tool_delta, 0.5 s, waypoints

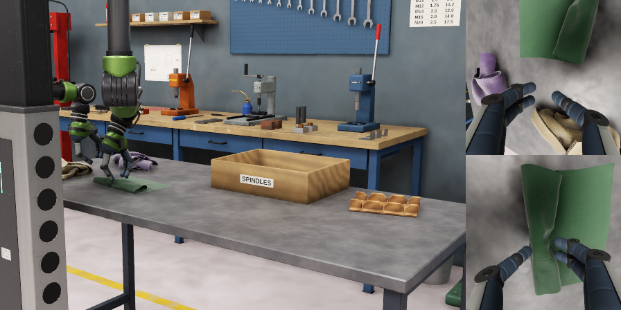R -391 414 1957, 6 99 11, 67 -12 73, 34, tips 0 -26 146, 12 25 147, -12 25 147. L -503 377 2093, 31 90 29, -60 43 -68, 25, tips 0 22 145, 12 -20 147, -12 -20 147. Base. Camera 458, 0 17 99, 100 0 0

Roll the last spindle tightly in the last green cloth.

R493502491490506499501t500501500i500500500m500500500 L516503500505507501499t500500500i500500500m500501499 B500500500
